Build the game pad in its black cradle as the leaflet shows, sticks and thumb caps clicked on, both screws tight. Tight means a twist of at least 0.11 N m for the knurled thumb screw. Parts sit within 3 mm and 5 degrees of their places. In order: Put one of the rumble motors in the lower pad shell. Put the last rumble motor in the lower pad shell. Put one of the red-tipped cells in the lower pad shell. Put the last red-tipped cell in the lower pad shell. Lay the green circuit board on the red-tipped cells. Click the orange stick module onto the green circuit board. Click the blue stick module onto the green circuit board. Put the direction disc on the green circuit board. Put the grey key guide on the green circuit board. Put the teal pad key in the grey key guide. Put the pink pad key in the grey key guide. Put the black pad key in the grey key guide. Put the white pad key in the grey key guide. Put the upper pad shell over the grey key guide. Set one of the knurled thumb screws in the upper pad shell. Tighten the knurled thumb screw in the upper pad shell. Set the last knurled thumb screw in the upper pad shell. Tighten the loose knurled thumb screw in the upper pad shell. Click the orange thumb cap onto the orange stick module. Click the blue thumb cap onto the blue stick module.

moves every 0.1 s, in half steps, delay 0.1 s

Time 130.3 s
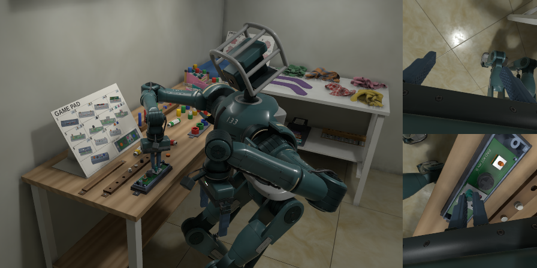C526 R467696565500600500407500464010e454642640 L520652437500600501463499593110e589627437

R500512500
R500510500
R500508500
hold
hold
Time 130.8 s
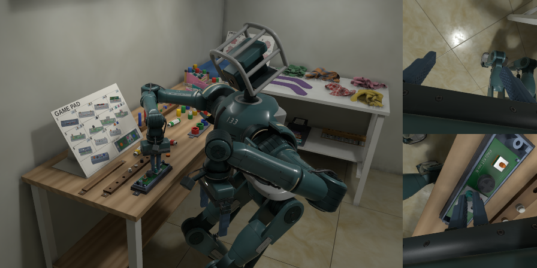C526 R467698565500600500407500464010e454643640 L520651437500600501463499593110e589627437

R500504500500500500510
R500504500500500500507
hold
hold
R500492500
R500478500
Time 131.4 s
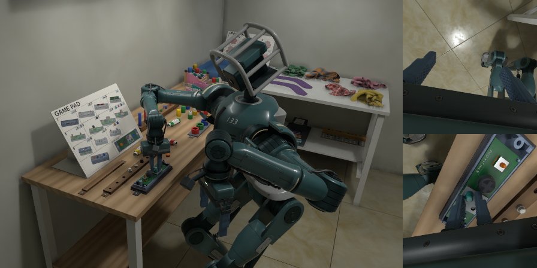C526 R467698565500600500407500464017e454643640 L520652437500600501463499593110e589627437

R499466510500504500505
R494462529500510500500
R490472556500516500500
R486492581500520500500
R484508597500520500500
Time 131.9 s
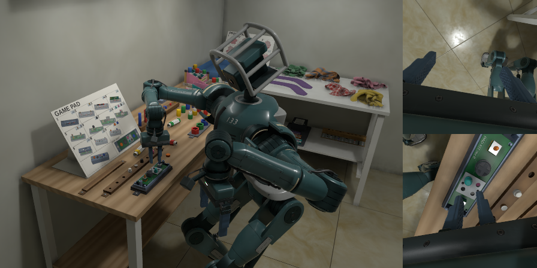C526 R466691574500600500404500472022e459640652 L520652437500600501463499593110e589627437

R483516602500520500500
R483518602500520500500
R483518602500520500500
R483520595502520499500
R486520584502520499500
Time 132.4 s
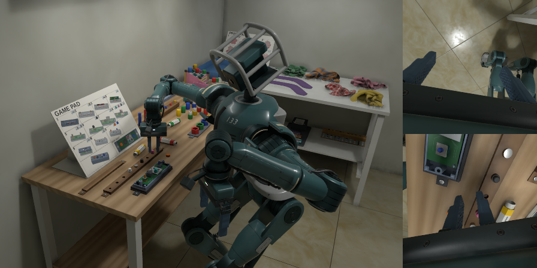C526 R461695601499600499400499491022e479642677 L520652437500600501463499593110e589627437

R490522560500516500500
R495522534500512500500
R497516514500508500500
hold
R500502500
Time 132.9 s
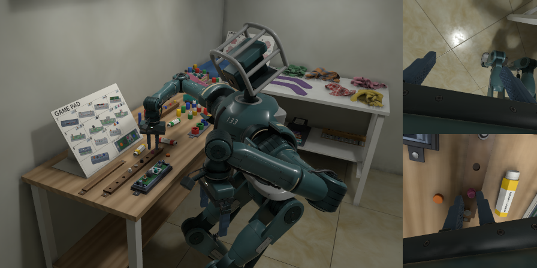C526 R458700613500600500400500503022e487642683 L520652437500600501463499593110e589627437

hold
hold
R497502502
R496506505
R498510504
R498514501
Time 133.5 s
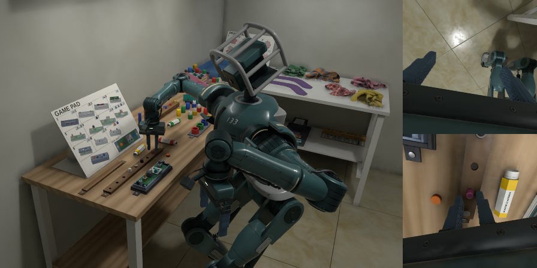C526 R458701613500600500400500503022e487643683 L520652437500600501463499593110e589627437

R500512500
R500508500
R500504500
hold
hold
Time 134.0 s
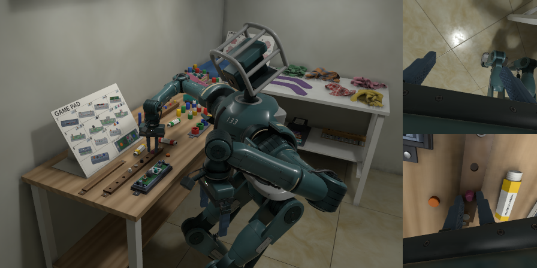C526 R458703613500600500400500503022e487643683 L520652437500600501463499593110e589627437

R500500500500500500484
hold
hold
hold
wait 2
R500486500
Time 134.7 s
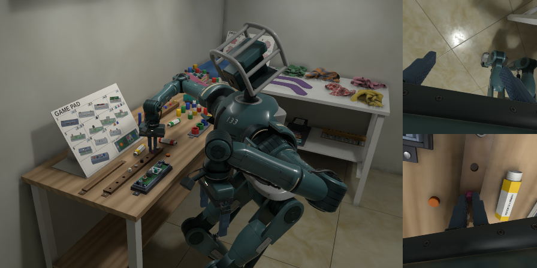C526 R458703613500600500400500503010e487643683 L520652437500600501463499593110e589627437

R501470497500498500500
R500456481500492500500
R502452461502484499500
R505460436502480499500e437490454
R507472416500480500500e423488437
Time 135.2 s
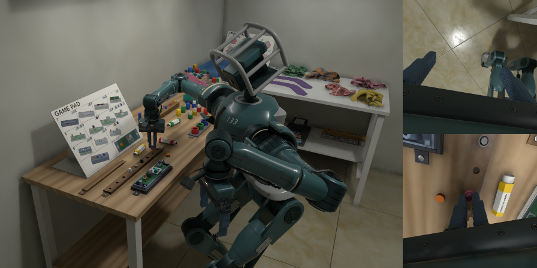C526 R458694607500600500400500495010e479641678 L520652437500600501463499593110e589627437

R507486404500480500500e417492422
R506494400500480500500e422498412
R506498400500482500500e429500407
R506500400498482501500e440500406
R507508411498480501500e453502412
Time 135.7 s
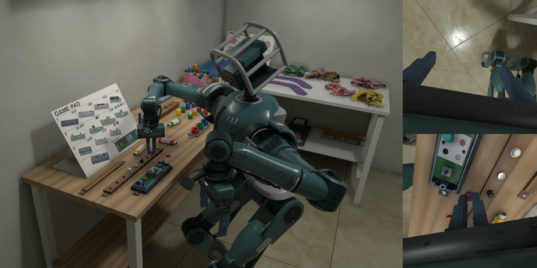C526 R461691578500600501403500475010e460640654 L520652437500600501463499593110e589627437

R505514429498482501500e468504428
R503520456500486500500e482508455
R501522483500490500500e493508485
hold
R500504500
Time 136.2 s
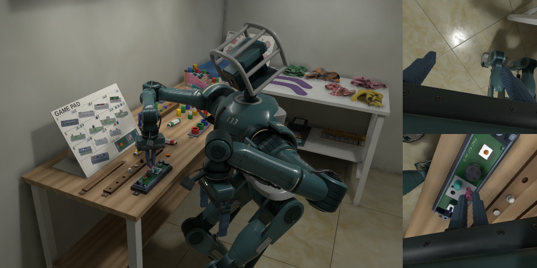C526 R462695568500600500407500464010e455642643 L520652437500600501463499593110e589628437

hold
hold
R502504499
R502506496
R502510496
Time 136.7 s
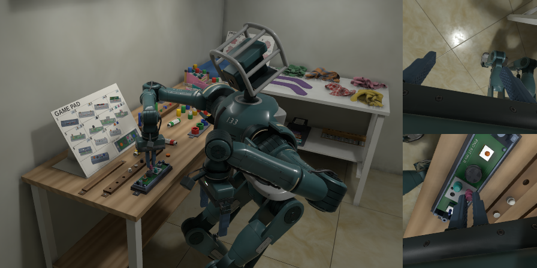C526 R462696567500600500407500464010e455642643 L520652437500600501463499593110e589628437

R502510499
R500510500
R500508500
hold
hold
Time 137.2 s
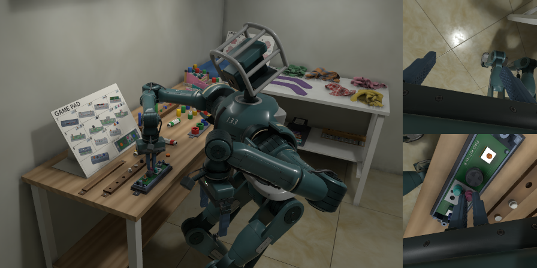C526 R462698567500600500407500464010e455643642 L520652437500600501463499593110e589628437

R500502500500500500510
R500502500500500500507
hold
hold
R500492500
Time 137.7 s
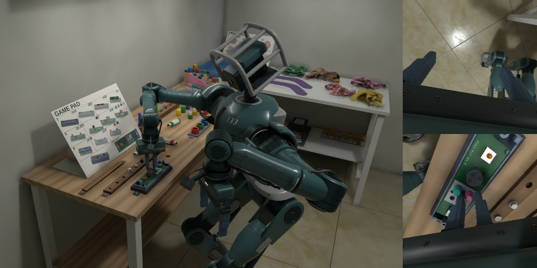C526 R462698567500600500407500464017e455643642 L520652437500600501463499593110e589628437

R500476500
R494466513500508500505
R483468537500520500500
R468484559499528498500
R461506578499530498500
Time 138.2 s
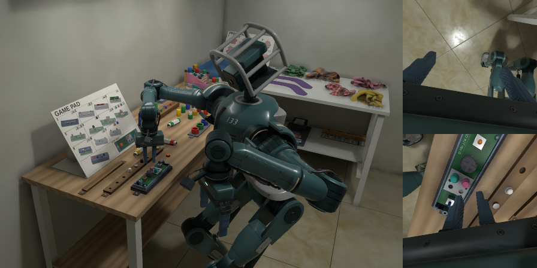C526 R459692574500600500403500476022e458641650 L520652437500600501463499593110e589628437

R458524585500530500500
R459530579501530502500
R468530559500526500500
R483526534500520500500
R494518513501512502500
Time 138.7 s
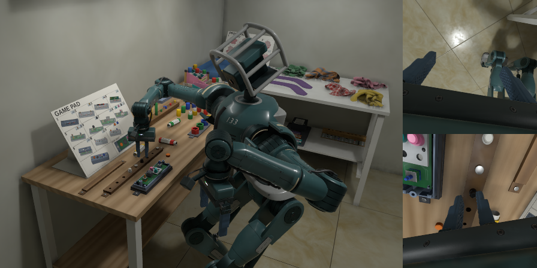C526 R449699592500600500400500502022e467644666 L520652437500600501463499593110e589628437

R498508504
hold
R499500498
hold
R500504500
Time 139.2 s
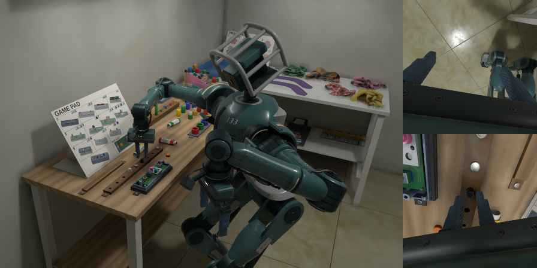C526 R449700592500600500400500503022e467644666 L520652437500600501463499593110e589628437

R497512502
R497516502
R498514501
R500510500
hold
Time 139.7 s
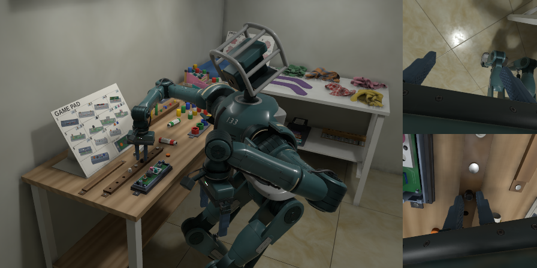C526 R449703592500600500400500503022e468645666 L520652437500600501463499593110e589628437

hold
R500500500500500500484
hold
hold
hold
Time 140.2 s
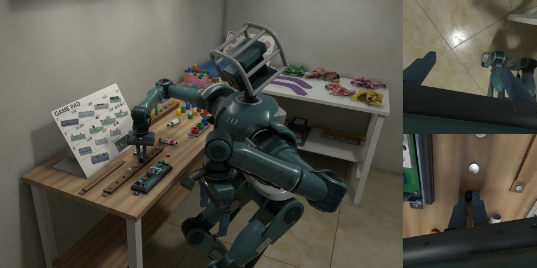C526 R449703592500600500400500503010e468645666 L520652437500600501463499593110e589628437

hold
hold
R500488500
R503474498500498500500
R513460487500490500500e493480493
R525454473500482500500
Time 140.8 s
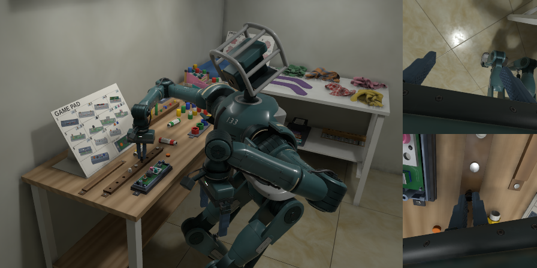C526 R450698591499600500400499500010e467643665 L520651437500600501463499593110e589627437

R540458454500478500500
R553468441502476499500
R561478435501474497500
R561488435499476498500
R550506444500476500500
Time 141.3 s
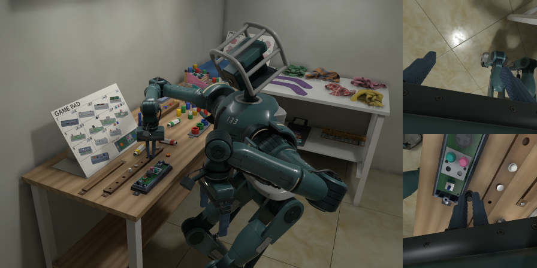C526 R464690576500600500403500478010e459640652 L520652437500600501463499593110e589627437

R538520458500476500500
R523526476499482498500
R509522492499490498500e497504495
R502512499500494500500
hold
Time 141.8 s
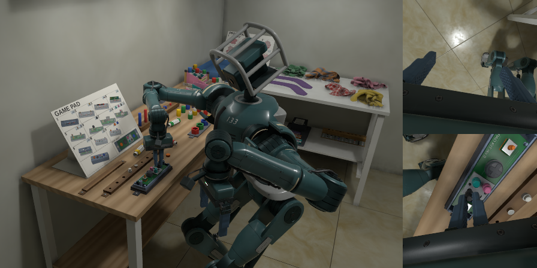C526 R470695570500600500407500464010e456642645 L520652437500600501463499593110e589627437

R498500501
hold
hold
R501504497
R502506496
